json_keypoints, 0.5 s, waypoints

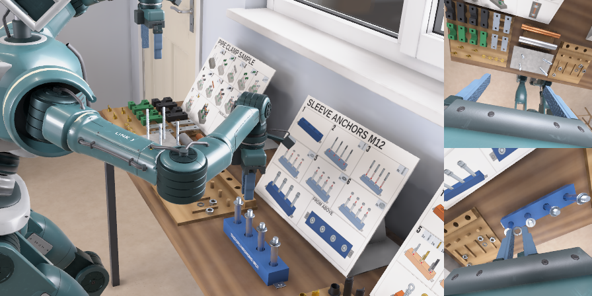R 459 -291 892, -1 0 -100, -24 -97 0, 18. L 402 253 1089, 0 0 -100, 0 -100 0, 110. Base. Camera -84 -1330 1547, 38 82 -42, 92 -40 4
{"right": {"points": [460.1, -291.0, 1012.3, 463.8, -272.3, 892.3, 454.9, -308.9, 892.3]}, "left": {"points": [401.4, 253.1, 1208.6, 401.6, 187.9, 1088.7, 401.4, 317.9, 1088.6]}, "base": [0.0, 0.0, 0.000]}

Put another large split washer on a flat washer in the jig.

{"right": {"points": [457.2, -321.4, 1005.2, 458.5, -311.7, 885.2, 453.2, -331.0, 885.3]}, "left": {"points": [401.6, 253.2, 1208.4, 401.9, 188.1, 1088.4, 401.6, 318.1, 1088.4]}, "base": [0.2, 0.2, 0.000]}
